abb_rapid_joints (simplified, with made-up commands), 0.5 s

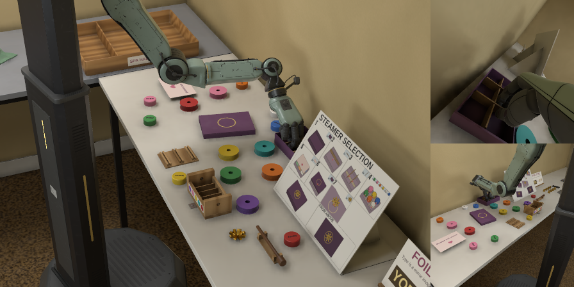R joints 25 24 65 -42 -81 83, 551 -377 31, -2 -10 -100, -24 -97 10, 0, tips 20 49 148, 31 64 149, 9 65 149, -13 52 67. Torso joints 736. Base. Camera -875 -1869 1390, 49 67 -55, 80 -59 0
MoveAbsJ [25.5,23.7,64.8,-42.1,-80.8,82.6], v10, fine, tool0;
g_MoveTo 0.0;
Set_thumb [19.8,48.6,148.0];
Set_index [31.1,64.2,149.3];
Set_middle [9.3,65.0,149.4];
Set_ring [-13.3,51.7,67.1];
Set_torso [736.0];
Set_base [0.0,0.0,0.0];

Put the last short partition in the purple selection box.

MoveAbsJ [25.2,22.5,66.7,-42.0,-81.6,82.3], v20, fine, tool0;
Set_thumb [22.5,73.1,137.7];
Set_index [28.1,52.2,144.3];
Set_middle [7.3,52.5,142.8];
Set_base [-0.1,0.0,0.0];
